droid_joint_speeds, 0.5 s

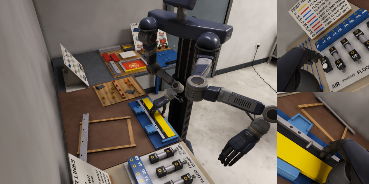R joints 4 -16 -78 90 -64 -93 98, 225 20 40, 18 -7 -98, 90 -40 19, 62, tips 15 10 124, 24 84 125, 6 88 126, -10 40 66, -21 40 59. L joints 26 87 90 72 -54 -107 -115, 401 560 273, 0 0 -100, -92 38 0, 96, tips 15 12 123, 21 -106 124, 4 -106 125, -13 -107 122, -28 -104 102. Torso joints 734. Base. Camera 1061 641 1014, -58 -55 -60, -69 73 -1

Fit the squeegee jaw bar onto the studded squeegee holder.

[-0.03, 0.06, 0.26, 0.28, 0.09, 0.03, -0.33, 0.46, 0.000, 0.008, 0.000, 0.000, -0.010, 0.000, 0.000, -0.009, 0.000, 0.000, 0.000, 0.000, 0.000, 0.000, 0.000, 0.00, 0.00, 0.00, 0.00, 0.00, 0.00, 0.00, 0.00, 0.000, 0.000, 0.000, 0.000, 0.000, 0.000, 0.000, 0.000, 0.000, 0.000, 0.000, 0.000, 0.000, 0.000, 0.000, 0.000, 0.000, 0.000, 0.000]
